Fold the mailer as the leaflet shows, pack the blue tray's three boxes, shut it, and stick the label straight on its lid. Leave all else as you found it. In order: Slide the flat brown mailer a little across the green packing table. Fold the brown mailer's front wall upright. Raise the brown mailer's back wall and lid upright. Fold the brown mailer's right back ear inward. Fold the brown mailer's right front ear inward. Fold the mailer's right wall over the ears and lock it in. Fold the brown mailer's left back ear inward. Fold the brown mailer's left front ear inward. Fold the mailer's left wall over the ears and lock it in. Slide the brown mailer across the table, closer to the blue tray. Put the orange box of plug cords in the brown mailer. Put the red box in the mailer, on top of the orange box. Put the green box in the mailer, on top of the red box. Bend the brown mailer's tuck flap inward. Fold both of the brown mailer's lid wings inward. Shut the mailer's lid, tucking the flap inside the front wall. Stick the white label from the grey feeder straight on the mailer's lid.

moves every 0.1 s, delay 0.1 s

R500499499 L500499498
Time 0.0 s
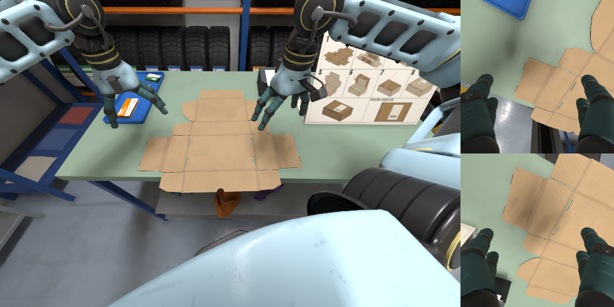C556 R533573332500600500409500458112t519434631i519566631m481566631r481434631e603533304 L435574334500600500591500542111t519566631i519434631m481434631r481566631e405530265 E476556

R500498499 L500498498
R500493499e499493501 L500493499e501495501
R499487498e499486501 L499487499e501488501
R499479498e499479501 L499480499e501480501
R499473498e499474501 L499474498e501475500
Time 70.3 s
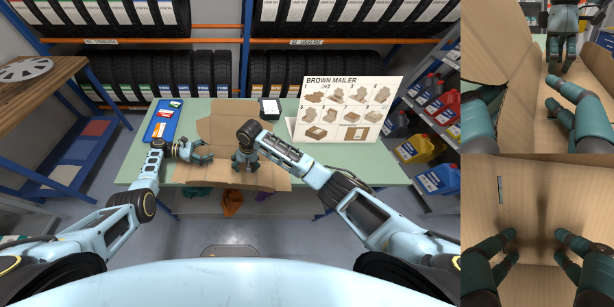C555 R516648337501600500400501498049t519465631i519530630m481532630r481465631e573596287 L478642350598518501501500400042t519517631i519459631m481466631r481519631e436604280 E500555

Lt500495500r500495500
Lt500495500r500495500
Lt500495500r500495500
Lt500495500r500495500
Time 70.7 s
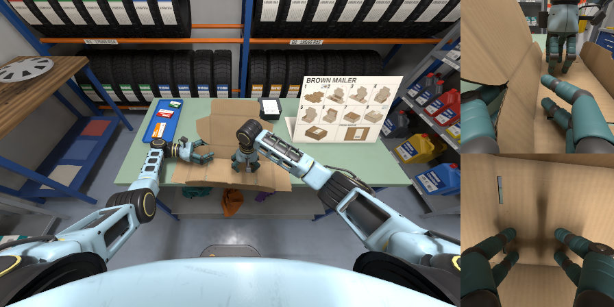C555 R516648337501600500400501498049t519465631i519530630m481532630r481465631e573596287 L478642350598518501501500400036t519511631i519459631m481466631r481513631e436604280 E500555

Lt500495500r500495500
Lt500495500r500495500
Lr500495500
Lt500495497i500511499m500511498r500492496
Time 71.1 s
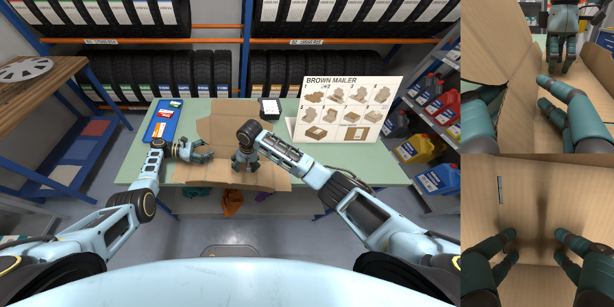C555 R516648337501600500400501498049t519465631i519530630m481532630r481465631e573596287 L478642350598517501501500400030t519505631i519459631m481466631r481507631e436604280 E500555

Lt500487492i500527496m500525494r500480488
Lt500480486i500541488m500538485r500471477
Lt500482487i500540486m500534484r500474478
Lt500491494i500530488m500524488r500477481
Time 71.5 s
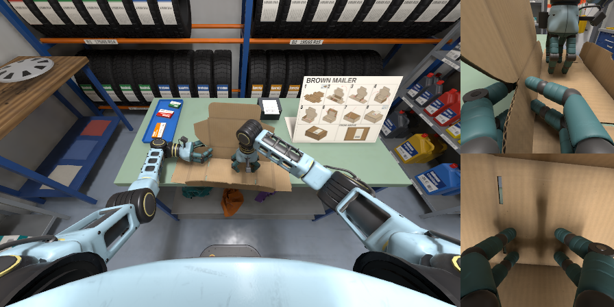C555 R516648337501600500400501498049t519465631i519531630m481532630r481465631e573596287 L478642350598517501501499400000t519490622i519476629m481484627r481497626e436604280 E500555

Lt500495496i500526489
hold
Lr500476481
Lm500523488
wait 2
R500511498500498501500 L499502497504499500500
R499510498500497501500 L498502493507497500500
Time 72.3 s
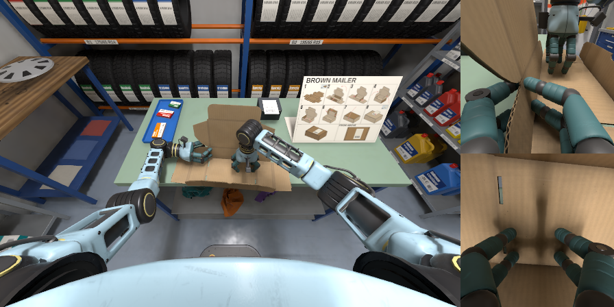C555 R516648337501600500400501498049t519465631i519531630m481532630r481465631e573596288 L478642350598518502502499400000t519490622i519477629m481484627r481497626e436604280 E500555

R499509497500495501500 L497502490509496500500
R499508497500495501500 L496502488510496499500t500494496
R499508497500494501500 L495502487510495499500r500477481
R499507498500495501500 L496503488510495500500
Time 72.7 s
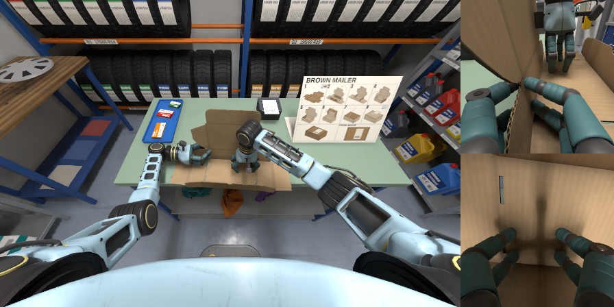C555 R515648337500600500400500494050t519466631i519532630m481532630r481465631e573596287 L477642347598517508506509401000t519491622i519478629m481484628r481497626e437609273 E500555

L497505491507497503500m500524487
L498507494504499506500
L498510497501500508500
L498512498500500508500i500524490
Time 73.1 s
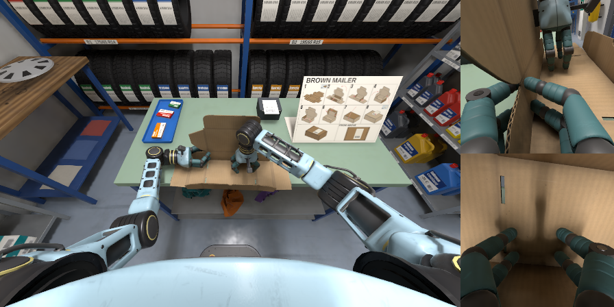C555 R515648336500600499400500490050t519466631i519533631m481533631r481465631e573596288 L476642345597519512509517402000t519490622i519478629m481484628r481497626e438612267 E500555

Rt499498500 L498512498499500507500i500525489
Lm500524488
Li500526489
Lr500478482
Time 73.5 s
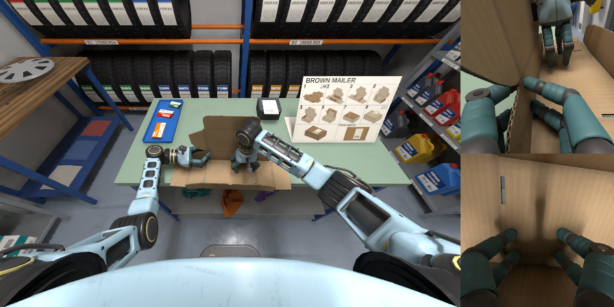C555 R515648337500600500400500490051t519466631i519533631m481533631r481465631e573596288 L476643346596524513508519402000t519490621i519478629m481483628r481496625e437613267 E500555

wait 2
R499497499
R499486498
R499476497
R499472497i500502500m500502500r500499500
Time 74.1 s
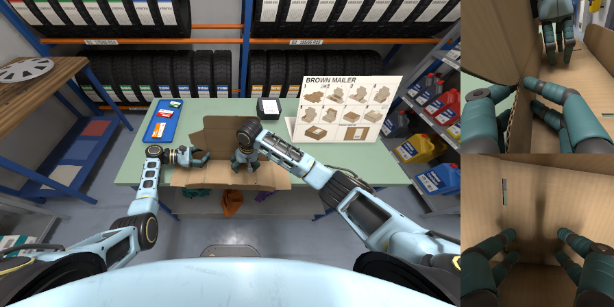C555 R515646336500600500400500490053t518465631i519534631m481534631r481465631e573596288 L476643346596524513508519402000t520490621i519478629m481483628r481496625e437613266 E500555

R499480498
R499489500
R499496500500500499500
hold
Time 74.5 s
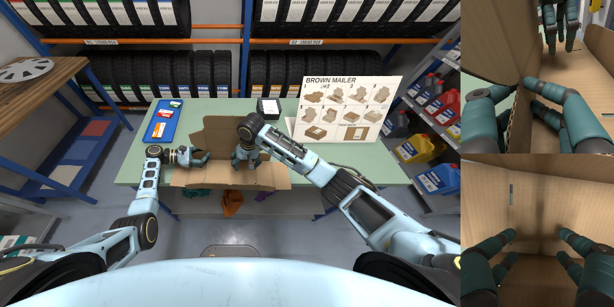C555 R515639335500600500401500490055t518464631i519536631m481536631r481465631e574595289 L476643346596524513508519402000t520490621i519478629m481483628r481496625e437613266 E500555

hold
hold
R499501501
R502500500500500501500t500506500i500494500m500494500r500506500
R515494497499502507500t500512500i500488500m500488500r500512500
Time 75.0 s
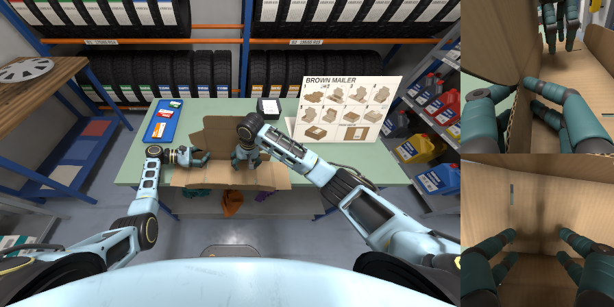C555 R515639335500600500401500490055t518465631i519536631m481536631r481465631e574594289 L476643346596524513508519402000t520490621i519478629m481483628r481496625e437613266 E500555

R533486493499505513500t500512500i500488500m500488500
R553478491499508521500t500512500i500488500m500488500r500511500
R567475490499509525500t500511500i500488500m500488500r500511500
R576478495499508529500t500505500i500495500m500495500r500509500
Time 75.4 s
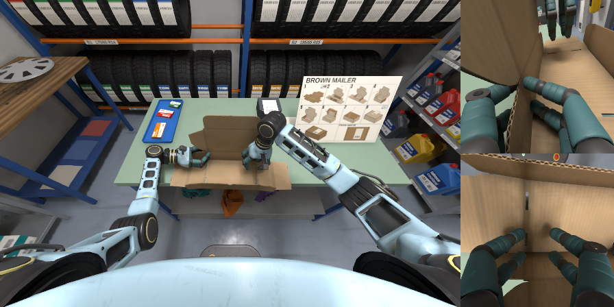C555 R524636333488599500401488494031t518477631i519524631m481524631r481476631e585595283 L476643346596524513508519402000t520490621i519478629m481483628r481496625e437613266 E500555

R580483503500505530500t500504500i500495500m500495500r500504500
R578491517500503531500i500498500m500498500
R570499532501502531500t500506498i500492497m500492497r500506498
R547512548501501526500t500501500i500498500m500498500r500502500
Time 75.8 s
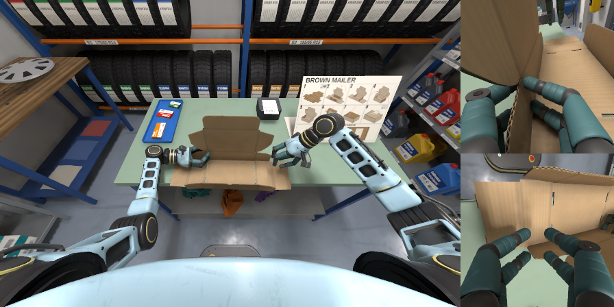C555 R550629335452588500412452502016t518485631i519517631m481517631r481483631e606592267 L476643346596524513508519402000t520490621i519478629m481483628r481496625e437613266 E500555

R520524558501501520500t500504499i500494498m500494498r500506498
R498533552501501512500t500498501i500502501m500502501r500499501
R488535539
R488527523
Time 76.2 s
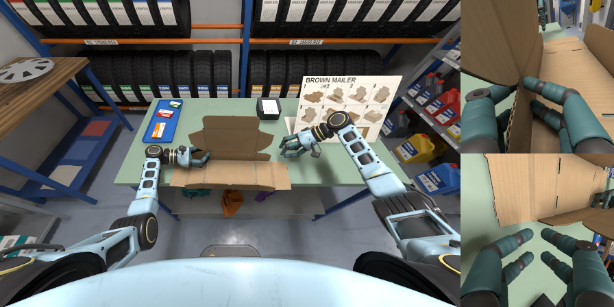C555 R558637351433574501426433502010t518487631i519513630m481513630r481487630e600593273 L476643345596524513508519402000t520490621i519478629m481483628r481496625e437613266 E500555

hold
hold
hold
hold
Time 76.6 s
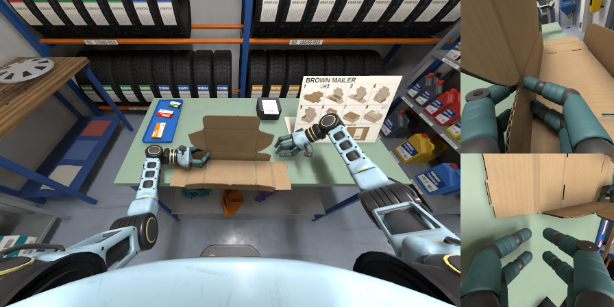C555 R556642355433574501426433502014t518485631i519515631m481515631r481485631e594593279 L476643346596524513508519402000t520490621i519478629m481483628r481496625e437613266 E500555

hold
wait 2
R497501502
hold
R497500502
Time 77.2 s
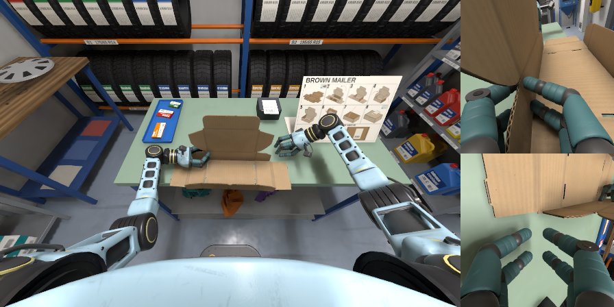C555 R555642355433574502426433502014t518485631i519515631m481515631r481485631e594593279 L476643346596524513508519402000t520490621i519478629m481483628r481496625e437613266 E500555

hold
R498500501
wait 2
R482500500
R467500498
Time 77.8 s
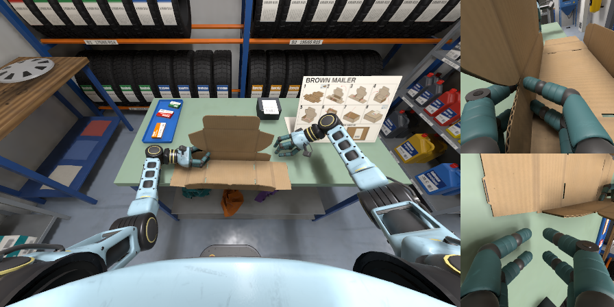C555 R555642356433574502426433502014t518485631i519515631m481515631r481485631e594593279 L476643346596524513508519402000t520490621i519478629m481483628r481496625e437613266 E500555

R462502491
R469503484
R478504476
R483505471
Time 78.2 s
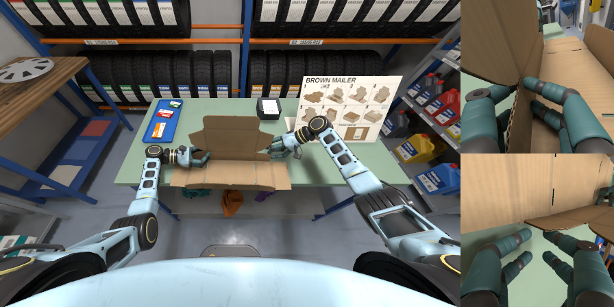C555 R545642352433575502425433502014t518485631i519515631m481515631r481485631e593596277 L476643346596524513508519402000t520490621i519478629m481483628r481496625e437613266 E500555

R481504466
R476502464500502501500
R471500463500504501500
R466499465500506501500i500501501
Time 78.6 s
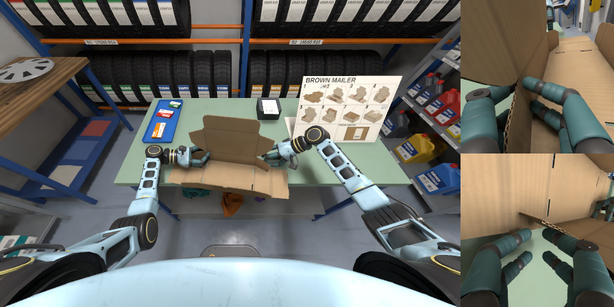C555 R538643341433575503426433503013t518485631i519514630m481515631r481485631e596599268 L476643346596525513508519402000t520489621i519478629m481483628r481496625e437613266 E500555

R462498471499508500500
R457498480499509500500
R458498497499509500500i500507502
R462499511500508501500i500509503
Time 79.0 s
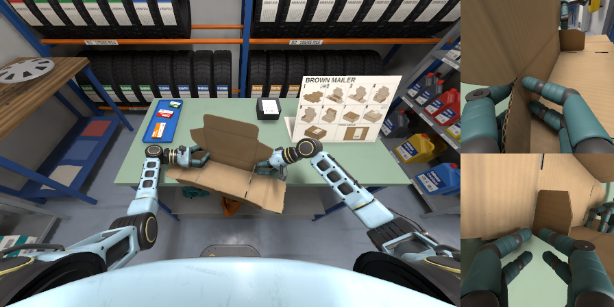C555 R527643333434575509426433510007t518485631i519509629m481515631r481485631e598602260 L475643346596525512507519402000t520489620i519477629m481482629r481495625e436613266 E500555

R468500522500506500500i500510503 L500510500
R476500525i500508502
R483500519
R487500510t500498500i500504501
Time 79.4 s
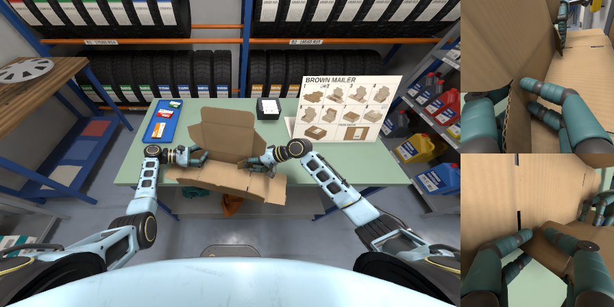C555 R520642338432572514430430514015t518486631i519517632m481514631r481485631e593605262 L474643346596525513509518402000t519487619i519476629m481481629r481494623e436612266 E500555

R493495496i500502501m500502501 Lt499499500m500527486r500482486
R497487486498499495500i500501501m500503501
R502470486t501498501i500500501
R510454490498497495500i500499500m500503501
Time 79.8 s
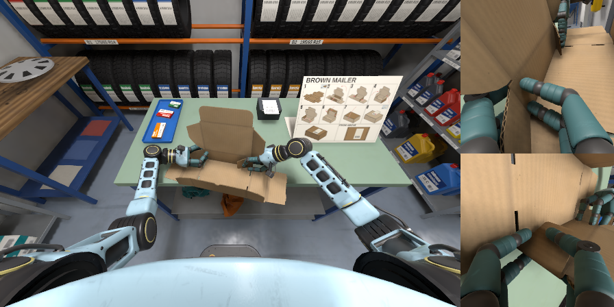C555 R519640336432572514430430514017t518485631i519519632m481514631r481485631e593605262 L474643346596525513509518402000t519487619i519476629m481481629r481494623e437613266 E500555

R530457493499495496500
R550471492499492498500t500501500i500498499
R564486489499490498500m500503500
R569494488500489499500i500498499m500501500e528480483 Lt500495497i500525489r500482487
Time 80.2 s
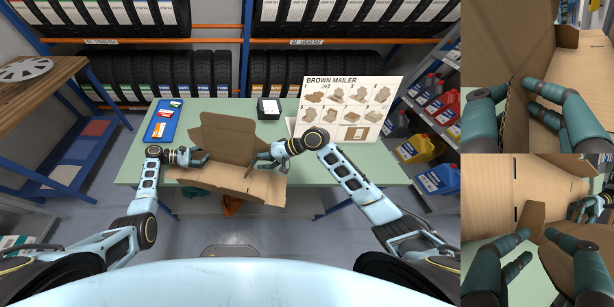C555 R530628333433574510427432511017t519484631i519517632m481516632r481485631e601600261 L476644345596526512507517402000t519490621i519478630m481482629r481494622e437612265 E500555

R565498488500489499500m500499499 Lt500494496
R556499490500491499500
R538499494500494499500 Lr500483488
hold
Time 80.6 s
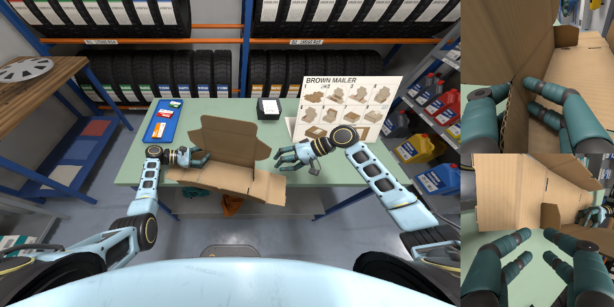C555 R548628329433574504426433504015t519485631i519516631m481516631r481485631e609594255 L476644345596527512508518402000t519490621i519478630m481482629r481493622e437613265 E500555

hold
Lt500493495
hold
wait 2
Lr500483489
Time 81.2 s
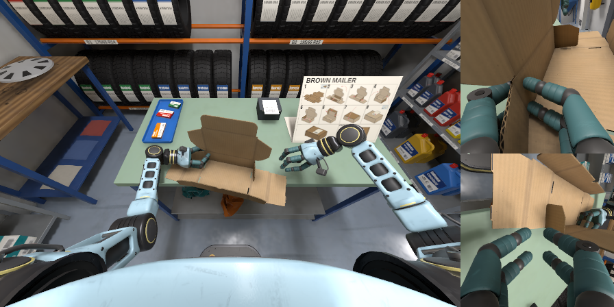C555 R553628329433574502426433502015t519485631i519516631m481515631r481485631e611593254 L476645345595527512508518402000t519490621i519478630m481482629r481493622e437613265 E500555

R501500499
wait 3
Lr500484489
Lt500493494
Lm500526487
R497502489500501500500
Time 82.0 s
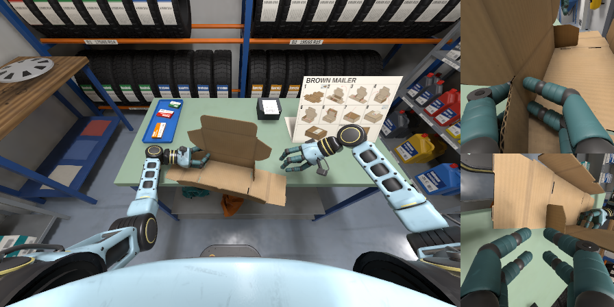C555 R554628329433574502426433502015t519485631i519516631m481515631r481485631e611592254 L476645345595527512508518402000t519490621i519478630m481482629r481493622e437613265 E500555

R492506471500504500500
R487510451500507500500
R482512435500510500500
R479514426499511501500e513480430
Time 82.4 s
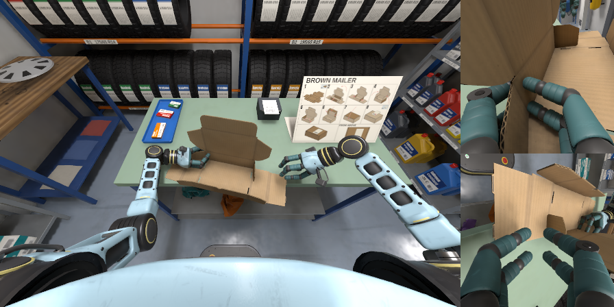C555 R551630319434575506426434506015t519485631i519516631m481515631r481485631e614591247 L476645345595527512508518402000t519490621i519478630m481482629r481493622e437613265 E500555

R478516423499511501500e504481426 Lr500484490
R476523431499509501500
R471533444499507500500 Lt499492494
R465532464 Lr500485490
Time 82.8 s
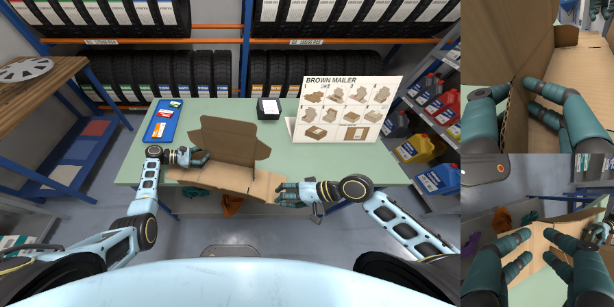C555 R544636296435574514427433515015t519485631i519516631m481515631r481485631e616585224 L476644345595527512508518402000t519490621i519478630m481481629r481493623e437613266 E500555

R459521486
R464508504 Lt500492494
R477502516
R489501524
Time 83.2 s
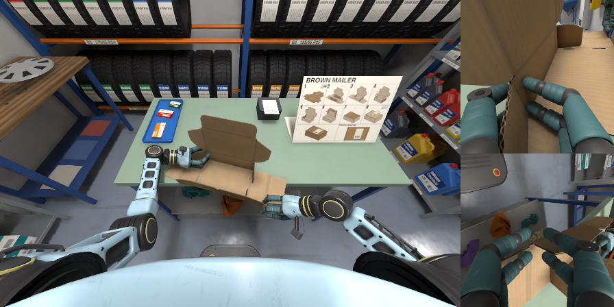C555 R533643291435574515427433517015t519485631i519516631m481514630r481485631e612590220 L476644345596527512508518402000t519490621i519478630m481481629r481493623e437613266 E500555

R495502531
R493502536e485523529
R489501540500498500500e481525535
R484499541500496500500
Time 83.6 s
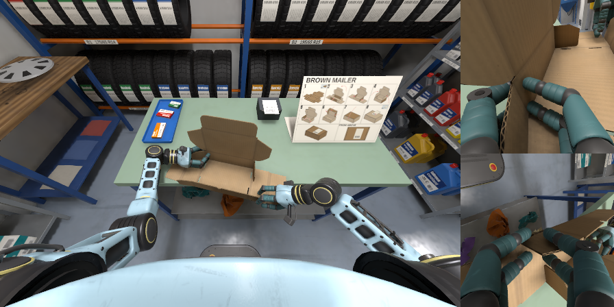C555 R530643301435574515427433517014t519485631i519515631m481515631r481485631e608597228 L476644345595527512508518402000t519490621i519478630m481481629r481493623e437613265 E500555

R480498541500494500500
R475497537501492500500
R469497530501491500500
R466497518501491500500
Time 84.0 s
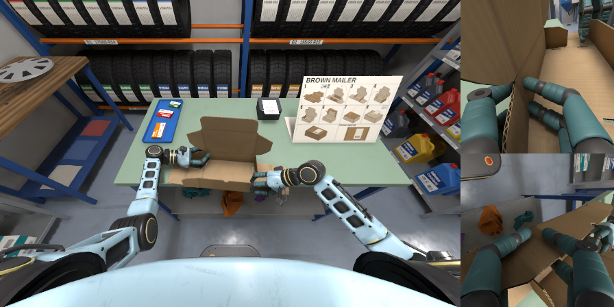C555 R523643313434574510427433512013t519485631i519514631m481515631r481485631e601605241 L476644345595527513508518402000t519490621i519478630m481481629r481493623e437613265 E500555

R465498503500492500500
R469499492500494500500t499501499
R474499484 Lt500491493
R482499484 Lm500526487
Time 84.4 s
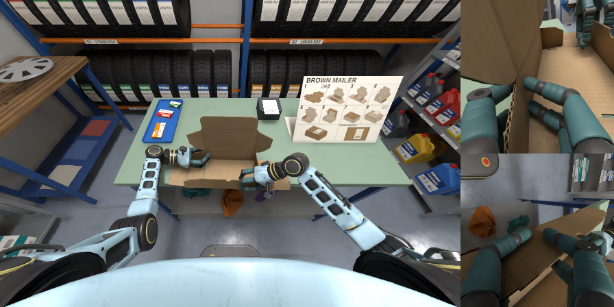C555 R513643314433574504426433505014t519485631i519515631m481515631r481485631e594608250 L476644345595527513508518402000t519490621i519478630m481481629r481494623e437613265 E500555

hold
R498496500
R507489512
R512474514501502502500t500499501
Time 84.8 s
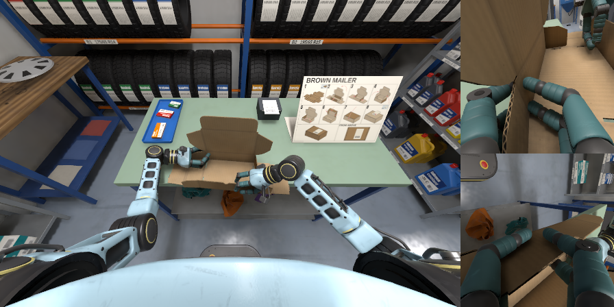C555 R510642312433574504426433505013t518485630i519515631m481515631r481485631e593609249 L476644345596527513508518402000t519489621i519478630m481481629r481493623e437613265 E500555

R512455505501505505500 Li500526488
R511454492502510510500e514495479
R510469482502514514500
R508491482502513514500
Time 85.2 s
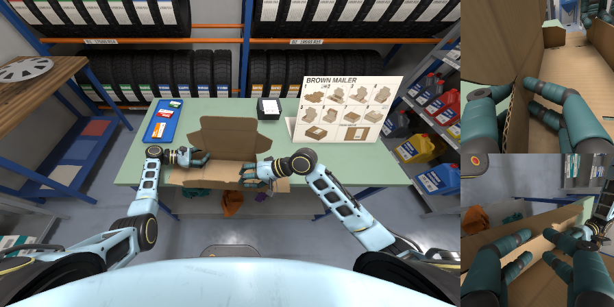C555 R513630313429570510431428509015t518484631i519515631m481515631r481485631e596607249 L476644345596526513508518402000t519489621i519478630m481482629r481493623e437613265 E500555

R505508491
R502513503501504505500
R500509513 Lr500485490
R496499515500501500500
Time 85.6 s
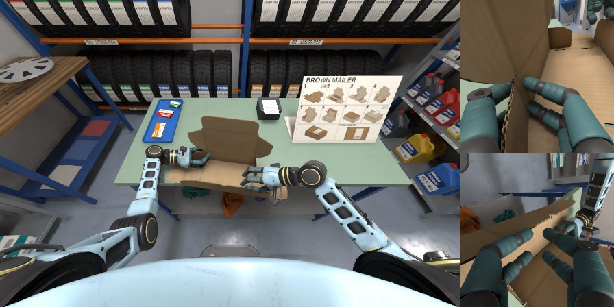C555 R515630311423561518440421514010t518489630i519515631m481515631r481485631e598607238 L476644345595527513508518402000t519489621i519478630m481481629r481493623e437613265 E500555

R492487512
R502478502500502500500t500495501
R524476489500504499500
R548484477500506499500t500499500e530475460 Lt499491493m500525488
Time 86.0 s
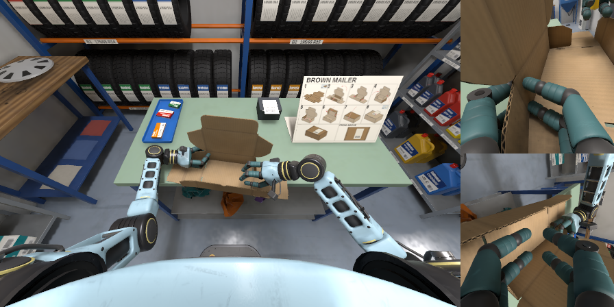C555 R514627314423562518440421514014t518485631i519515631m481515631r481485631e597607242 L476644345596527513508518402000t519489621i519478630m481482629r481493623e437613265 E500555

R563495470500507499500t500501500e531467440
R567507463501509502500e518464420
R564520455503512506500e496465404
R555528450504514509500e475468402 Lt500491492
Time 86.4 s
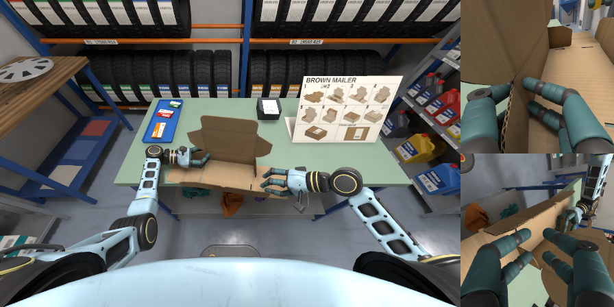C555 R532624307425562524441421519014t518485631i519515631m481515631r481485631e606598225 L476644345596527513508518402000t519489621i519478630m481482629r481493623e437613265 E500555

R544529451505514510500
R531524461504512508500
R518515476
hold
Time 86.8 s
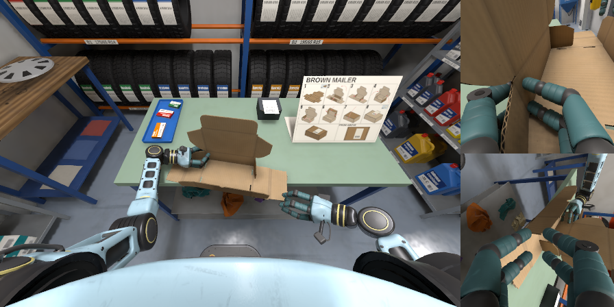C555 R548632291423551539455414523014t518485631i519515631m481515631r481485631e597589197 L476644345596527513508518402000t519489621i519478630m481481629r481493623e437613266 E500555

R503503496
hold
hold
R485507502500497500500
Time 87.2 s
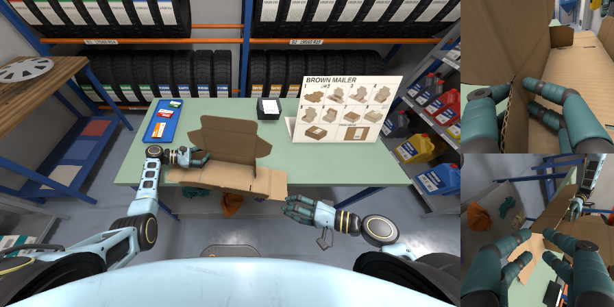C555 R550633289424550541456413523014t518485631i519515631m481515631r481485631e594588193 L476644345596527513508518402000t519489621i519478630m481481629r481493623e437613265 E500555

R469515505500495500500
R451523508500494500500
R440527510
R433528510499500500500
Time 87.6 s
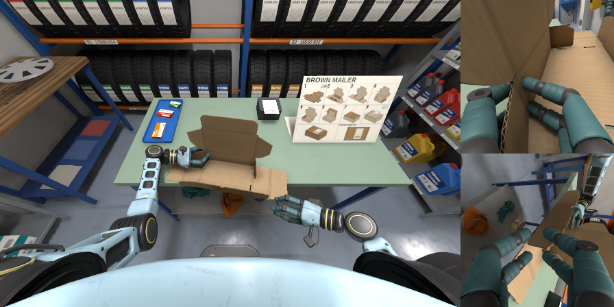C555 R540639291422550537455413521014t518485631i519515631m481515631r481485631e595591197 L476644345595527513508518402000t519489621i519478630m481481629r481493623e437613265 E500555

R433527511500503499500e470531516
R443519514e468529515
R458512518
R480506519500498500500 L501503498499498499500
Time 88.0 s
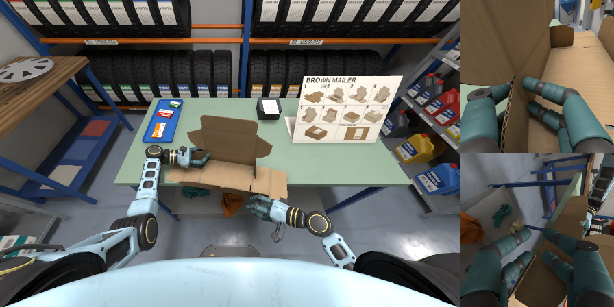C555 R520647295422550539455413522014t518485631i519515631m481515631r481485631e587602203 L476644345596527513508518402000t519489621i519478630m481481629r481493623e437613265 E500555

R498503517500495500500 L501503496499496499500
R511501514499492500500 L501503495499495499500
R516500513499491500500m500501501 L501502493499494499500r500486491
R517499513500490500500 L501502493499494499500
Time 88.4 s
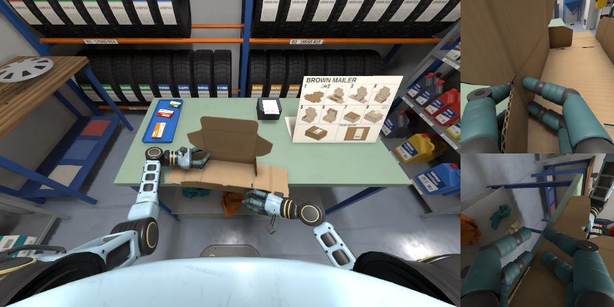C555 R518648300420550534454413520014t518485631i519515631m481514630r481485631e586606209 L476644345595527517512518402000t519489620i519478630m481481629r481492623e438614262 E500555

R516499512500490500500 L501502493499495499500
R511499509m500502501 L501504495500497502500
R506499505500496500500 L501506496500498505500
Rm500502501 L501508496499500508500
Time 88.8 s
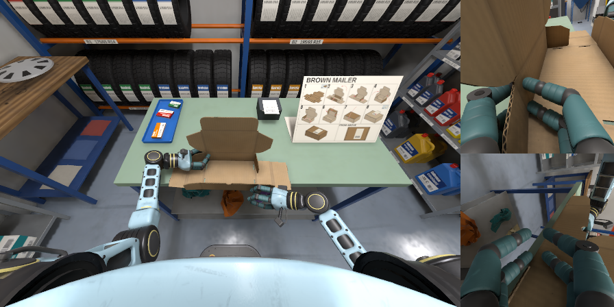C555 R523648303417550526453413515014t518485631i519515631m481514631r481485631e590607217 L476644344593528523518519403000t519489620i519478630m481481629r481493623e440616258 E500555

L501509496499500509500
L500510497t500496498m500528486r500482485
hold
Rm500502500 L500509497498501502500
